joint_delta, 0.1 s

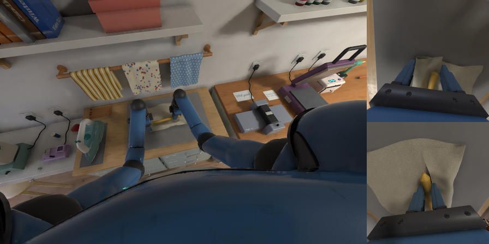R joints -13 24 74 12 -96 -80, 562 -57 891, -2 21 -98, -100 -7 0, 20. L joints -11 16 91 0 -107 -74, 520 128 914, 0 0 -100, 100 8 0, 62. Torso joints 756. Base. Camera 94 -15 1663, 47 -11 -88, -23 -97 0

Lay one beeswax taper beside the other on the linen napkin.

R500500492500508498496 B500500500
